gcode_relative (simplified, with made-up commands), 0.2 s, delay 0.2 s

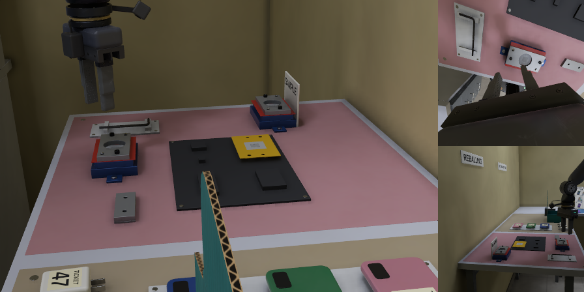R 388 10 103, 0 0 -100, 27 -96 0, 44. Camera 204 -869 368, 38 85 -37, 91 -42 -2

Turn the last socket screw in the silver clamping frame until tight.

G91 G1 X-3.1 Y-0.1 Z5.8 A-0.1 B-0.1 C-0.1 S70.2
